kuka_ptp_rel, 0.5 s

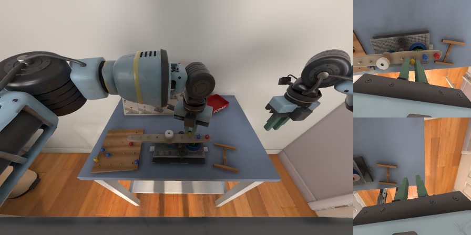R joints 132 65 -103 112 -81 91 -140, 448 -342 162, 0 0 -100, 11 -99 0, 21. L joints 123 5 -96 89 100 -85 64, 447 -51 134, 0 1 -100, -33 -94 -1, 14. Torso joints 436. Base. Head 0 46. Camera 178 -1 489, 69 0 -72, 0 -100 0

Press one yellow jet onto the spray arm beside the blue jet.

R: PTP_REL {A1 -0.45, A2 0.00, A3 -0.25, A4 -0.13, A5 -0.20, A6 -0.36, A7 -0.16}
L: PTP_REL {A1 -1.04, A2 -0.87, A3 -0.89, A4 -0.60, A5 -0.66, A6 0.98, A7 0.20}
L: GRIP(8.1)
SET_torso({t1 2.1})
